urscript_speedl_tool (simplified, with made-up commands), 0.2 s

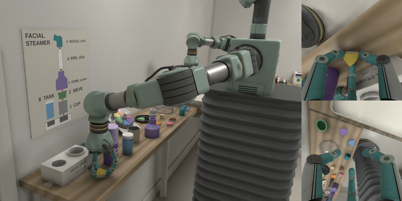R 252 303 1549, 0 100 0, 79 0 -62, 62, tips 0 -39 146, 34 19 146, -34 19 146. L -156 481 780, 0 100 0, -48 0 -88, 37, tips 0 26 146, 25 -14 147, -22 -12 146. Base. Camera 502, 1 28 96, 100 -4 0

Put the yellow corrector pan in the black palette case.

right: speedl(in_tool([0.000, 0.000, 0.000, 0.00, 0.00, 0.00]), a=5)
right: rq_move(145)
right: set_thumb([0.000, 0.000, 0.000])
right: set_index([0.000, 0.000, 0.000])
right: set_middle([0.000, 0.000, 0.000])
left: speedl(in_tool([0.000, 0.001, -0.165, 0.00, 0.00, 0.00]), a=5)
left: rq_move(215)
left: set_thumb([0.000, 0.000, 0.000])
left: set_index([0.000, 0.000, 0.000])
left: set_middle([0.000, 0.000, 0.000])
set_base([0.000, 0.000, 0.00])
